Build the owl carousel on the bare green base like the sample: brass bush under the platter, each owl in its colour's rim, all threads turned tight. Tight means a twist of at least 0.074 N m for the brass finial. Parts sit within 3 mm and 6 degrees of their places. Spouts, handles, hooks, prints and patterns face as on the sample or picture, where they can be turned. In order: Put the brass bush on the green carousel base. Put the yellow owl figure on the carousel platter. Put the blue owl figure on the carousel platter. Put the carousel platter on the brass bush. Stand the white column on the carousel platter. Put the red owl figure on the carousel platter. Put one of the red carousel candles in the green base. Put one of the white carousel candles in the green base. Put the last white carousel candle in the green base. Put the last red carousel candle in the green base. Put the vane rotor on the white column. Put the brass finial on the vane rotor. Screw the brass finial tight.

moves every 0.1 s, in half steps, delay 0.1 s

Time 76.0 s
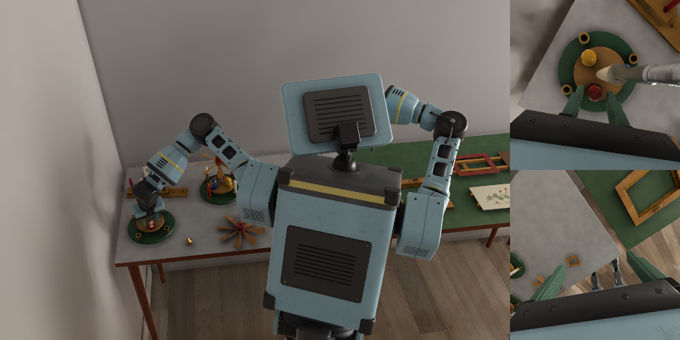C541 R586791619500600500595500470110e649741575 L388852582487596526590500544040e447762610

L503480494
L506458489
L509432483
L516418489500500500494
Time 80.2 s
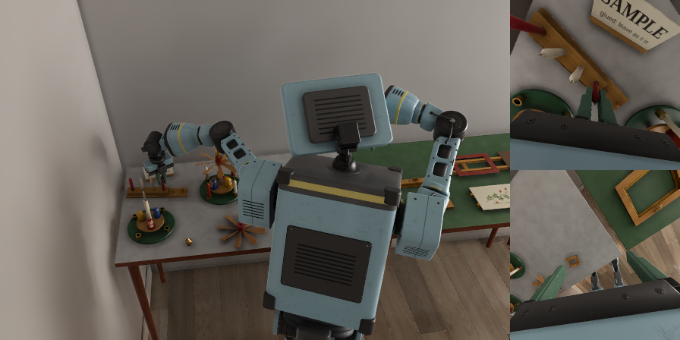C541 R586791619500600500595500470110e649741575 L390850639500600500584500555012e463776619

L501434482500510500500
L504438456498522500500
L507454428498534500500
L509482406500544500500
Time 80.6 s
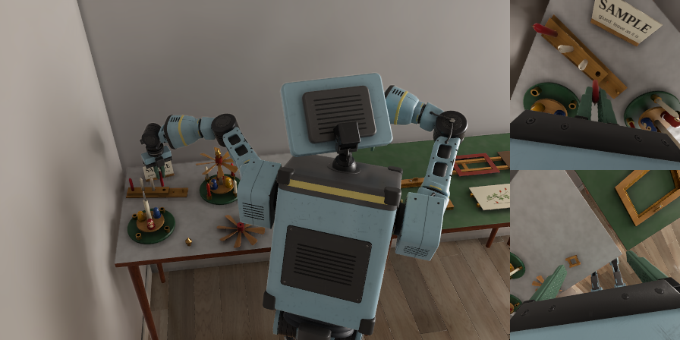C541 R586791619500600500595500470110e649741575 L391838632500600500590500544011e466767621

L509506394500552500500
L509522406498546500500
L506530430498534500500
L503530460498520500500
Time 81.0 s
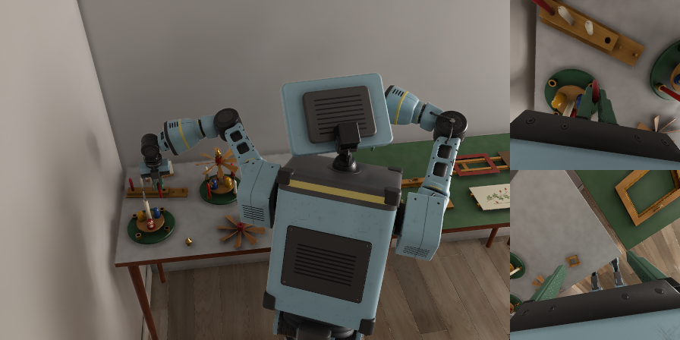C541 R586791619500600500595500470110e649741575 L393839611500600500599500512011e467765621

L501526484498510500500
L501516496
hold
L500502500
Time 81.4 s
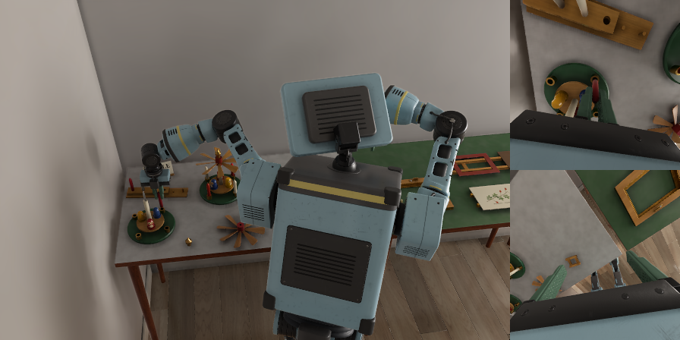C541 R586791619500600500595500470110e649741575 L394844608501600500600500505011e466767620

hold
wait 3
L500502500502500500500
L500506500
L498512498502500502500
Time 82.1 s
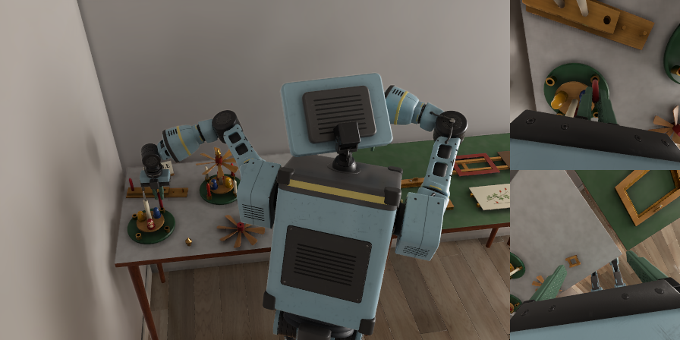C541 R586791619500600500595500470110e649741575 L394845608500600500600500505011e466767620

L498516500502500502500
L500520500
L500522500502500500500
L500526500
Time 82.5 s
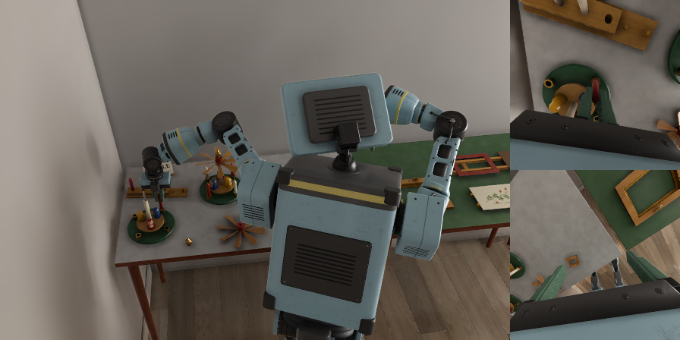C541 R586791619500600500595500470110e649741575 L393848608499600501600501505011e465768620

L500530500
L500528502
L500524502
hold
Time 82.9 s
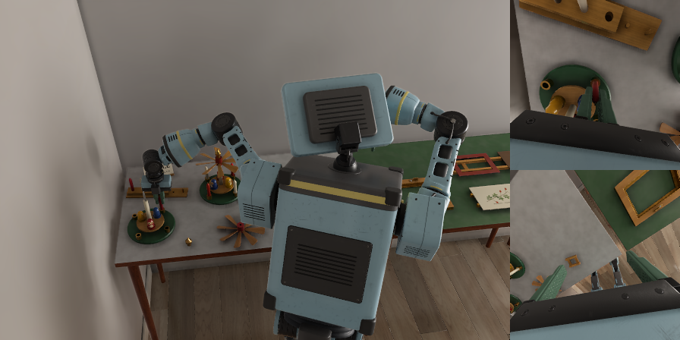C541 R586792619500600500595500470110e649741575 L394851608499600502600501505011e465770620

hold
hold
L500506502
L500500502500500500517
hold
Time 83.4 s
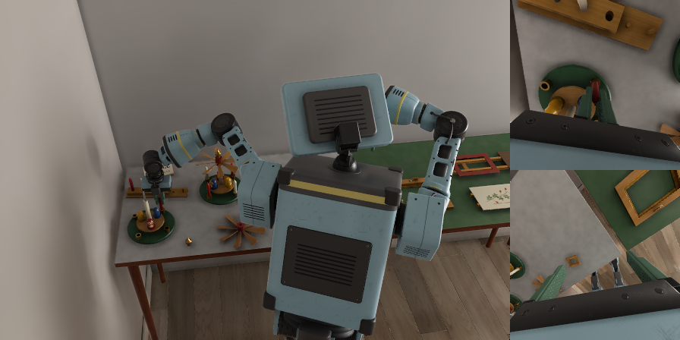C541 R586792619500600500595500470110e649741575 L394851608499600502600501505017e465770620

L500498500
hold
L500498502500500500505
L494494513502494500500
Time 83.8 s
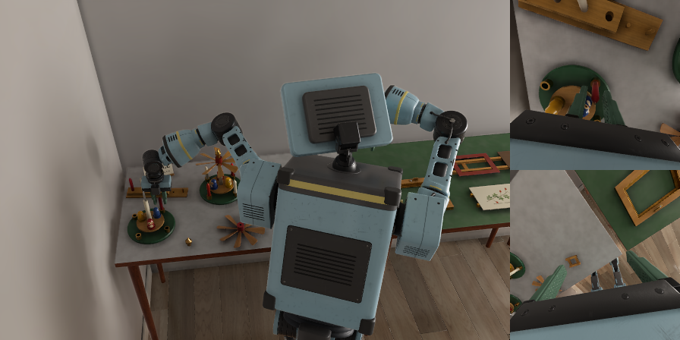C541 R586791619500600500595500470110e649741575 L394851608499600502600501505033e465769620

L487488526506488499500
L479474551512476500500
L469462574516466503500
L459454592519458505500
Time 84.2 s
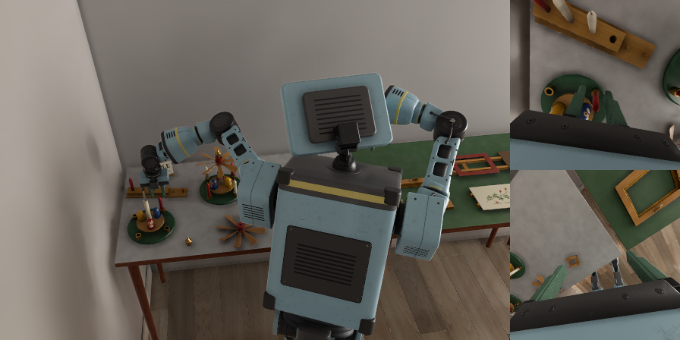C541 R586791619500600500595500470110e649741575 L389845618497600509597501522033e463767619

L454454599521454506500
L458470588519458507500
L467490569515466507500
L480506543511480504500
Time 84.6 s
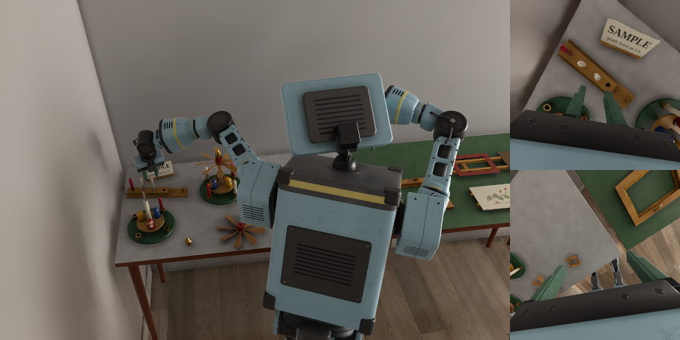C541 R586791619500600500595500470110e649741575 L380839637488597520586500551033e461767618

L490516521506490503500
L497514506
L500508502
hold
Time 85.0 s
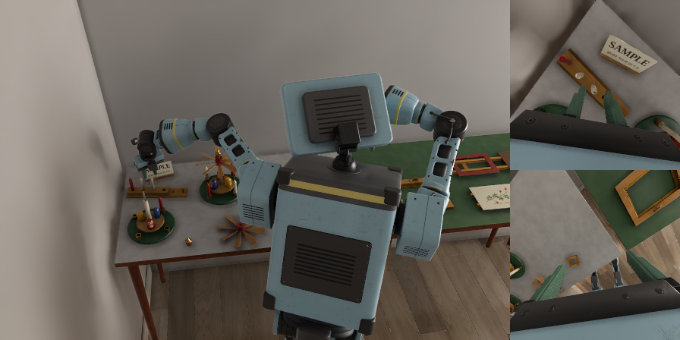C541 R586791619500600500595500470110e649741575 L379841640486597522584500555033e460769618

hold
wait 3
L502508500
L502518500
L502534498
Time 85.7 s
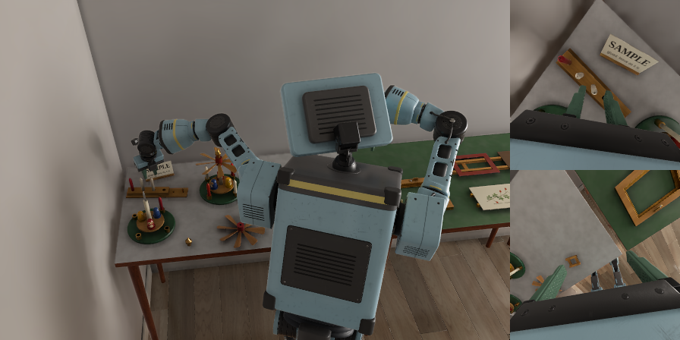C541 R586791619500600500595500470110e649741575 L379843640486597522584500554033e460770618

L500542498
L500540500
L500532500
L500518500
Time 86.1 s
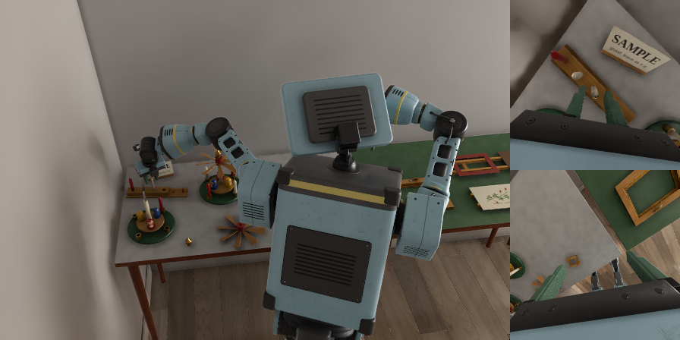C541 R586791619500600500595500470110e649741575 L379851640486597522584500554033e459774618

L500506500
hold
L500500500500500500476
hold
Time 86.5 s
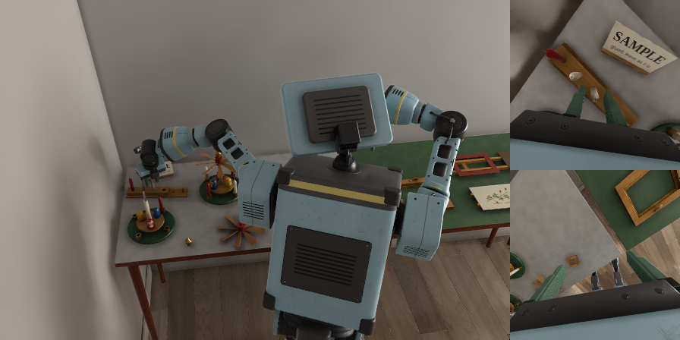C541 R586791619500600500595500470110e649741575 L379852640486597522584500554033e459775618

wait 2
L500500500500500500497
L500500500500500500497
L500498500
L500486500
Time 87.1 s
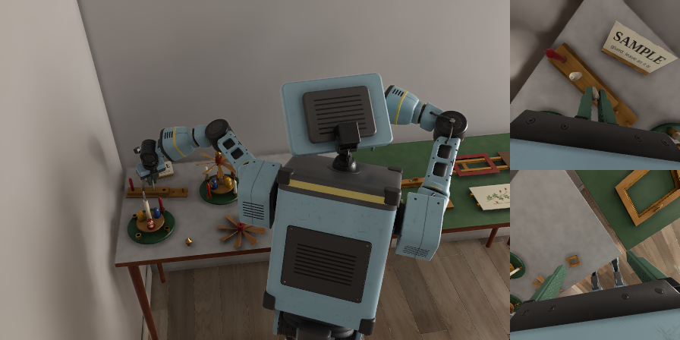C541 R586791619500600500595500470110e649741575 L379852640486597522584500554011e459775618

L502472498
L507450495
L514434488500502500500
L535436474500504500500
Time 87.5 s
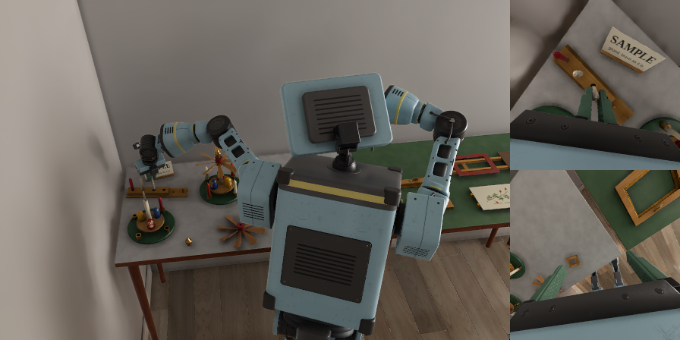C541 R586791619500600500595500470110e649741575 L381842639486596522584500554011e462768619

L555450455500504500500
L576474438500506500500e564450516
L588494426500508500500e565454512
L582504415498510500500
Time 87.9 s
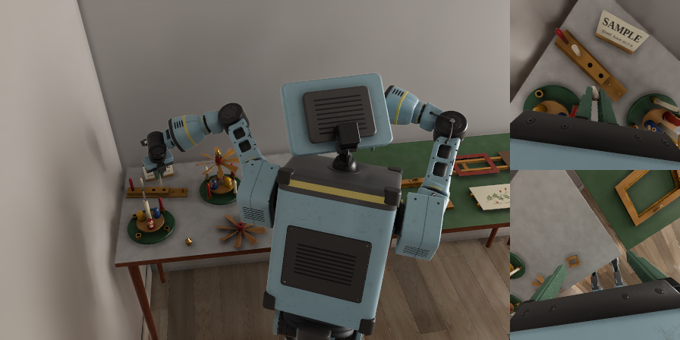C541 R586792619500600500595500470110e649741575 L396836626487596523587500550011e475758622

L564504404498510500500
L534506390498510498500
L511506384498508498500
L495512381498508500500
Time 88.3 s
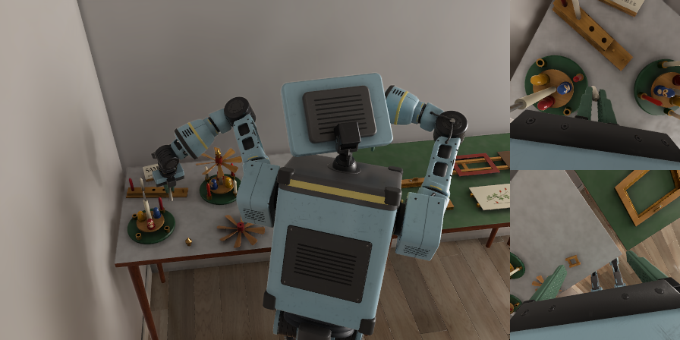C541 R586791619500600500595500470110e649741575 L405836603489596524590500544011e475754621

L488516388500508500500
L488524410500506500500
L491530439498504500500
L496528467
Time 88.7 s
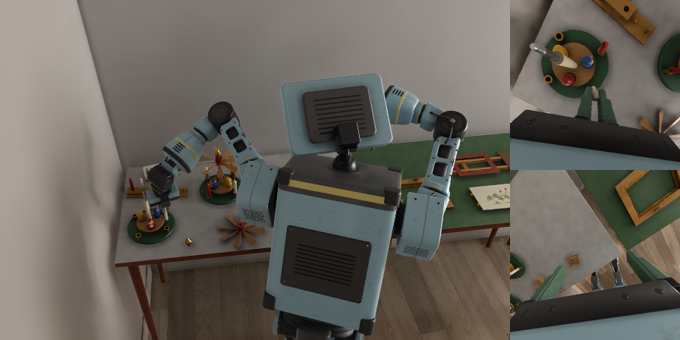C541 R586791619500600500595500470110e649741575 L403840585490596525592500540011e464755618

L498522487
L500512498
hold
hold
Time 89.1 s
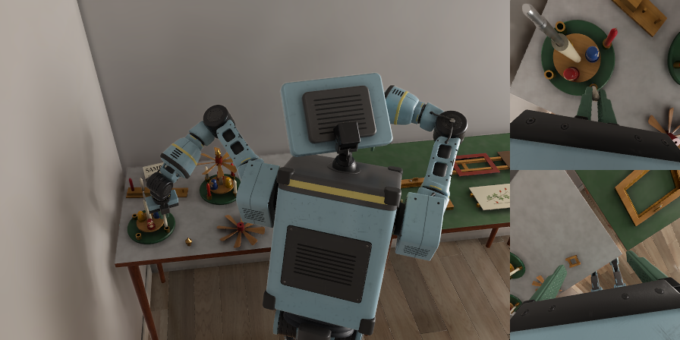C541 R586791619500600500595500470110e649741575 L402844583490597524592500539011e459758616

L500500500
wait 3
L500504500
L500508500502500498500
L498514500
L498518500502500498500
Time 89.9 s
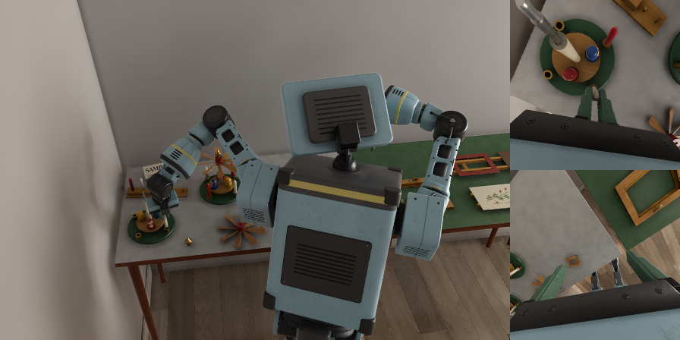C541 R586791619500600500595500470110e649741575 L402846583491596525592499539011e458759616

L500522500
L500524500
L500530500
L500530502
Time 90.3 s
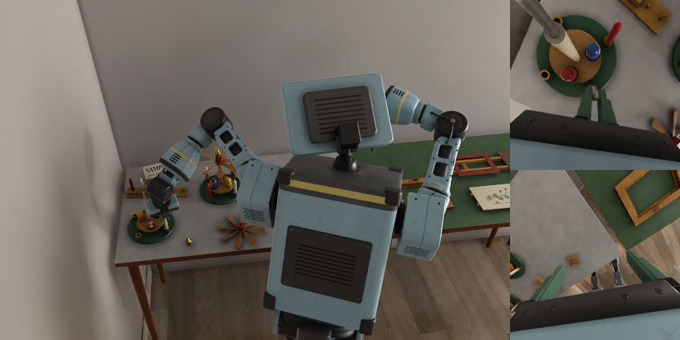C541 R586791619500600500595500470110e649741575 L402849582491596526592498539011e456760615

L500526502
hold
L500516502
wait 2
L500508502
L500502502500500500517
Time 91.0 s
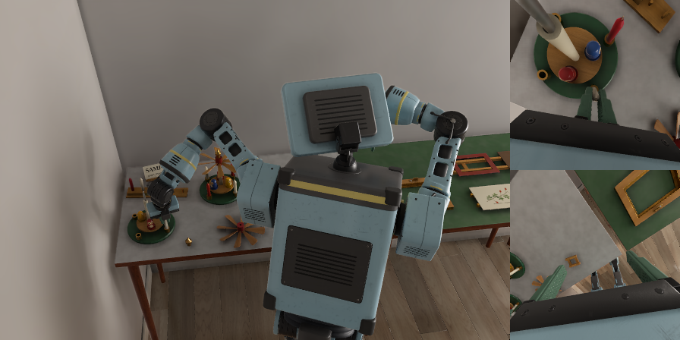C541 R586792619500600500595500470110e649741575 L402851582491596526592498539011e456760615

L500500502
hold
hold
L500498498
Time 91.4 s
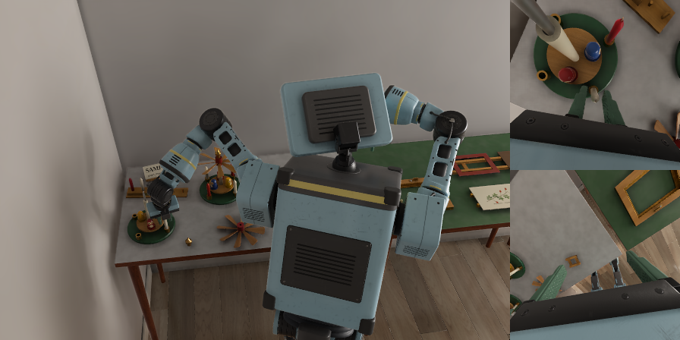C541 R586791619500600500595500470110e649741575 L402851583491596526592498539028e456760615

L500488500
L499472504498500500506
L499452518
L499440538500498500500
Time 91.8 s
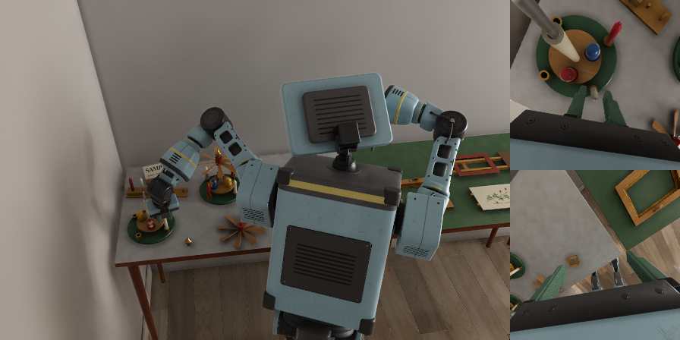C541 R586791619500600500595500470110e649741575 L402847583491596525592499539034e459758616

L498436567500496500500
L496440591500494500500
L493446608500494500500
L490454614500492500500
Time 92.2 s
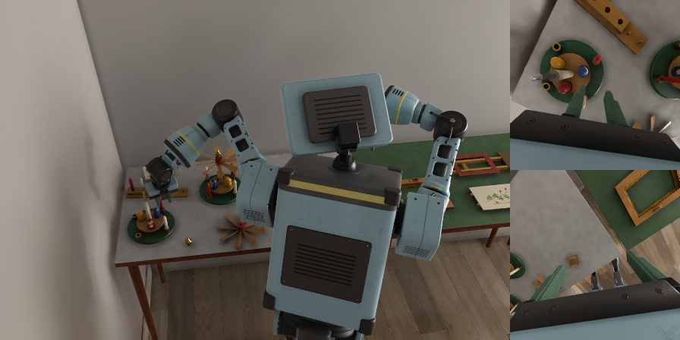C541 R586791619500600500595500470110e649741575 L402835596490596524591499542034e469753619

L476468610500492500500
L458482600500492500500
L434502586502492500500
L414518574502492500500
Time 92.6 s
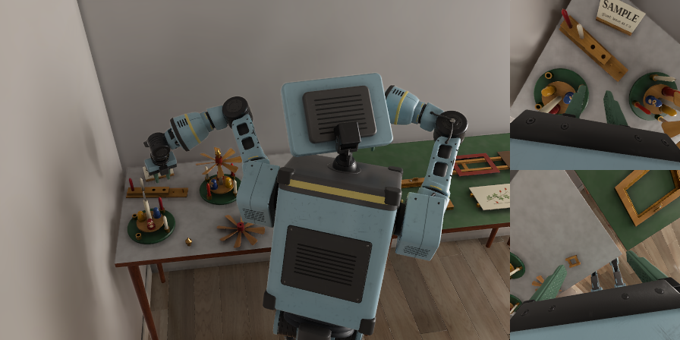C541 R586791619500600500595500470110e649741575 L395827622488597523588499548034e473755621

L405530564500492500500
L407538556500492500500
L421542545502494502500
L439544534502496502500
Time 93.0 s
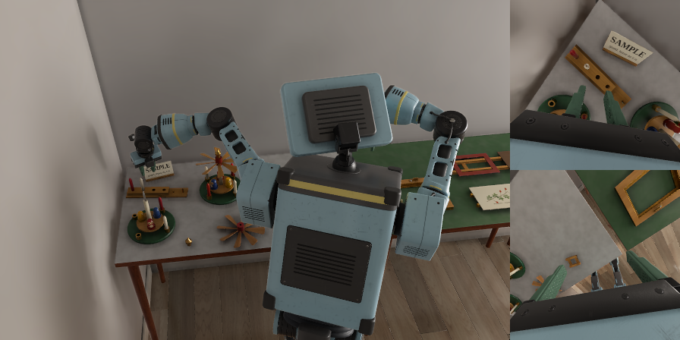C541 R586791619500600500595500470110e649741575 L375834636487597522585500553034e455766615

L462538518
L482530507502498500500
L494518501
L498508500
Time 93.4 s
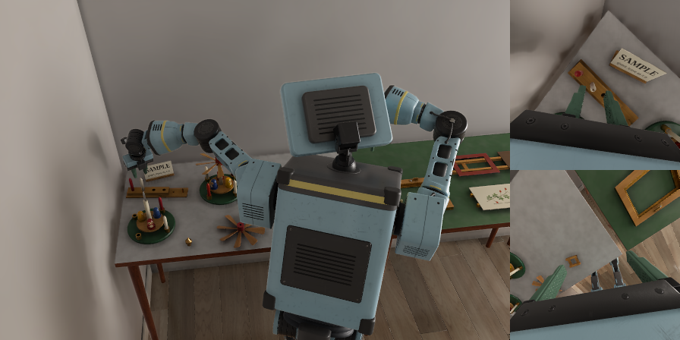C541 R586791619500600500595500470110e649741575 L368841640486597522584500554034e449772612

hold
hold
hold
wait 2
L498508500
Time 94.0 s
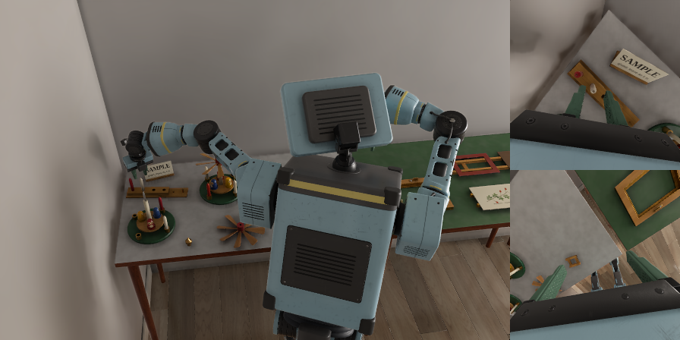C541 R586791619500600500595500470110e649741575 L368841640486597522584500554034e449772612

L496518499
L496532497
L498542500
L500540500
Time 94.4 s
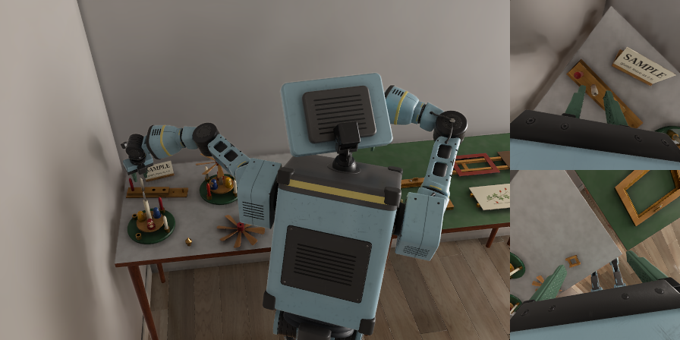C541 R586791619500600500595500470110e649741575 L368847640486597522584500554034e448774611

L500532500
L500518500
hold
L500502500
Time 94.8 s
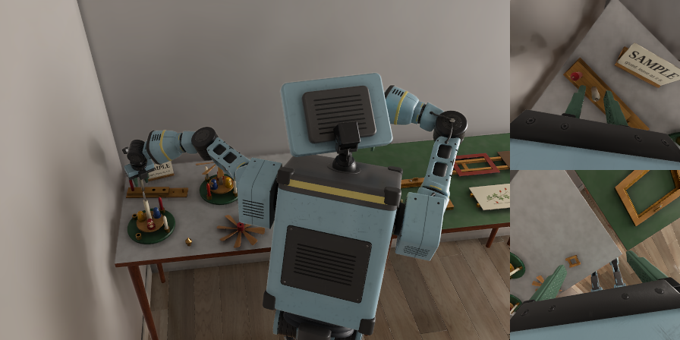C541 R586791619500600500595500470110e649741575 L368852640486597522584500554034e447778610

L500500500500500500475
L500500500
hold
hold
L500498500500500500497
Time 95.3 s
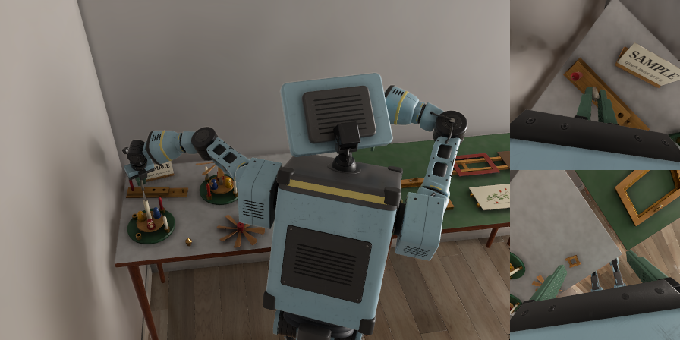C541 R586791619500600500595500470110e649741575 L367852640486597522584500554012e447778610

L500486500
L500472498500500500497
L501450492
L501434482498502500500
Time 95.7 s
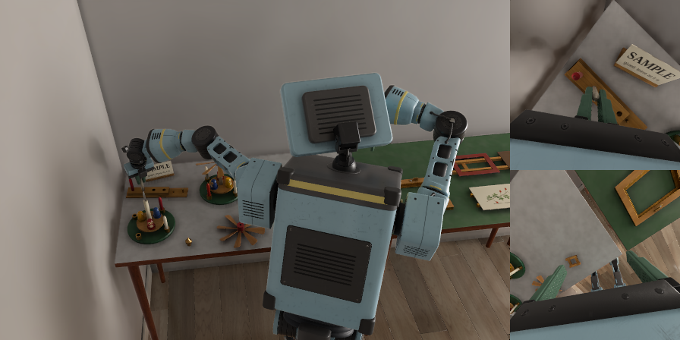C541 R586791619500600500595500470110e649741575 L368848639486596522584500554011e448774611

L500438457498506500500
L498454431500510500500
L497478402500512500500
L498498384500514500500
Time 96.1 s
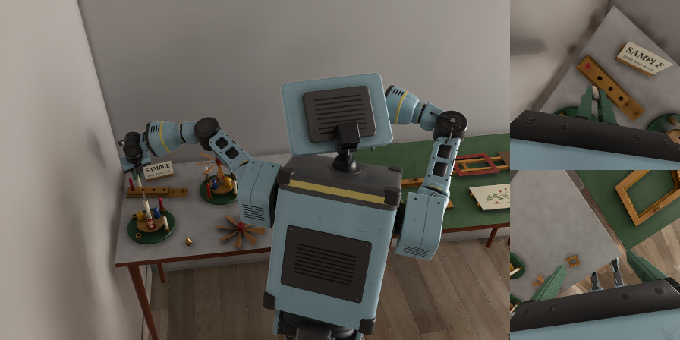C541 R586791619500600500595500470110e649741575 L367836628487597523587500549011e449766612

L498514384500514500500
L498522396500512500500
L498528422498510500500
L499530451
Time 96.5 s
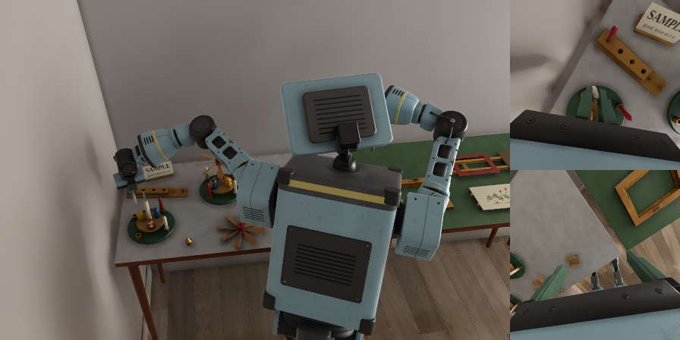C541 R586791619500600500595500470110e649741575 L367840604489596524591500541011e444764608

L500526478
L499518494
L500508500500502500500
L500502500
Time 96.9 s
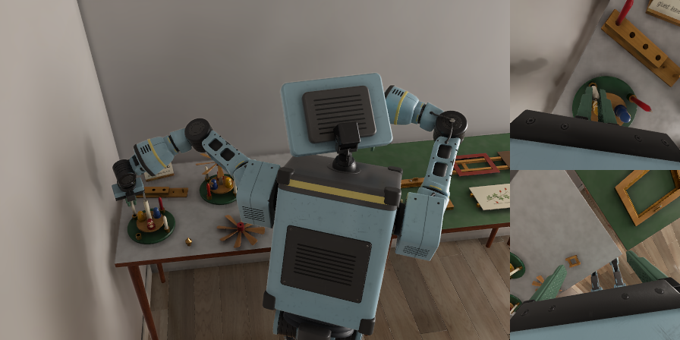C541 R586791619500600500595500470110e649741575 L367844600490597524592500539011e442766606

hold
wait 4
L500502500500500502500
L498506500
L498510502502500502500
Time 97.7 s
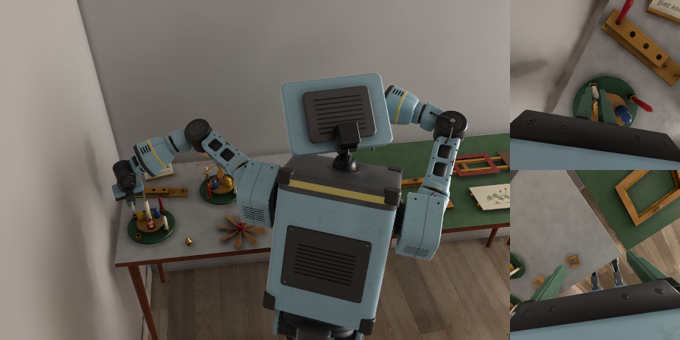C541 R586791619500600500595500470110e649741575 L367845600489597524592501539011e443766607

L498514502
L500518500
L500520500
L500526500
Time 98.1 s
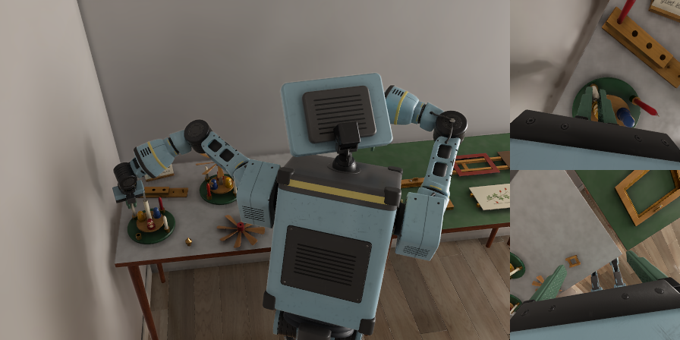C541 R586791619500600500595500470110e649741575 L367848600489596524592501539011e442767606

L500528500500498500500
L500526500
L498520502
L498516500
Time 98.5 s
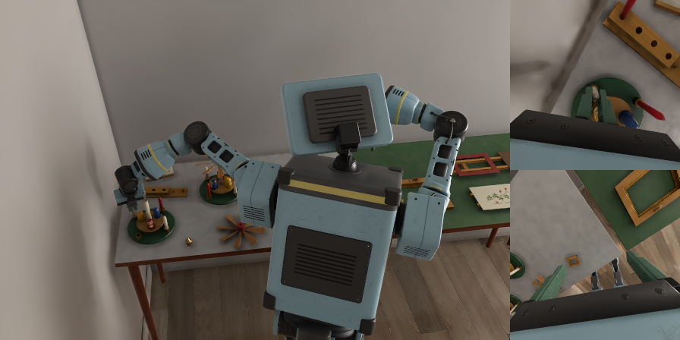C541 R586791619500600500595500470110e649741575 L367851600488596524592501539011e441768606

hold
hold
L498508502
L498502502500500500517
